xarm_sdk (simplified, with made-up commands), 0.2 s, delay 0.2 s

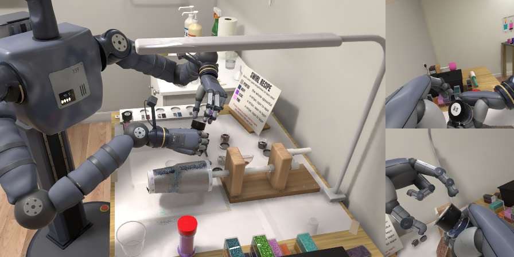R 497 176 219, 5 86 -50, 98 7 21, 0, tips 16 47 119, 18 55 123, 4 45 121, -12 52 122, -28 54 109. L 493 171 294, 6 -56 -83, -83 43 -36, 63, tips 15 -8 124, 24 -86 125, 6 -86 126, -10 -40 66, -21 -39 60. Base. Camera 921 -549 811, -45 70 -56, 83 56 3
right.set_servo_cartesian([496.8, 176.2, 219.4, 157.6, -57.0, 113.1])
right.set_gripper_position(0)
right.move_thumb(15.5, 46.6, 118.9)
right.move_index(18.1, 55.1, 122.8)
right.move_middle(4.3, 44.6, 120.8)
right.move_ring(-12.4, 52.1, 122.0)
right.move_little(-28.4, 54.2, 109.0)
left.set_servo_cartesian([492.8, 171.5, 294.4, -156.7, -25.7, -128.3])
left.set_gripper_position(559)
left.move_thumb(15.2, -8.1, 124.5)
left.move_index(23.7, -85.9, 125.4)
left.move_middle(6.2, -86.5, 125.7)
left.move_ring(-9.7, -40.2, 66.2)
left.move_little(-20.9, -39.4, 59.9)
base.move(0.0, 0.0, 0.0)

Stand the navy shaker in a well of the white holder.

right.set_servo_cartesian([497.9, 178.2, 218.2, 157.0, -57.3, 113.7])
right.move_thumb(19.5, 69.5, 107.0)
right.move_index(19.6, 41.2, 116.9)
right.move_middle(4.5, 43.0, 119.9)
right.move_ring(-12.4, 52.0, 122.0)
right.move_little(-27.1, 52.5, 108.2)
left.set_servo_cartesian([493.1, 171.6, 293.1, -156.7, -25.7, -128.2])
left.move_thumb(15.3, -7.9, 124.5)
left.move_index(23.9, -86.3, 125.5)
left.move_middle(6.6, -85.6, 125.6)
left.move_ring(-9.8, -40.2, 66.3)
left.move_little(-21.4, -39.4, 60.1)
